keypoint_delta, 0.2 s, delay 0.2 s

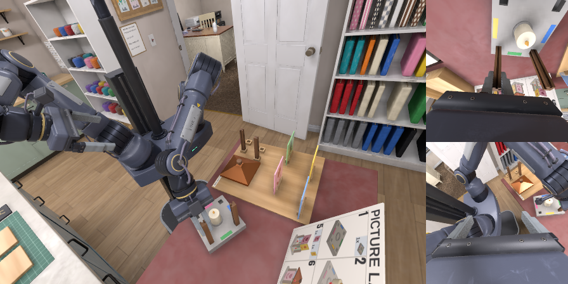R -364 261 426, 46 66 59, 54 31 -78, 110. L -122 539 263, 23 89 -38, 86 0 52, 15. Base. Camera 663, -12 63 77, 98 18 0

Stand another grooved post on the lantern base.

R500500500500500500500500500 L500508500488500493514500508 B500500500
